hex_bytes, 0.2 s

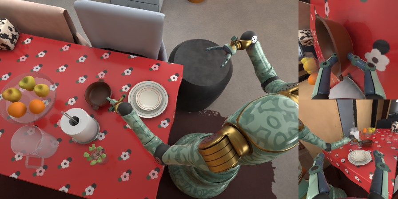R 260 695 474, -87 7 -48, -48 9 88, 83, tips 0 -50 96, 0 49 97. L -213 924 376, -57 66 50, 49 75 -44, 1, tips 0 3 94, 0 -9 96. Camera 959, -1 92 38, 100 1 0

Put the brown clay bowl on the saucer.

80080080080080080000080080080080080080080278B7987F7801801FFF80080C80E80080E7F1
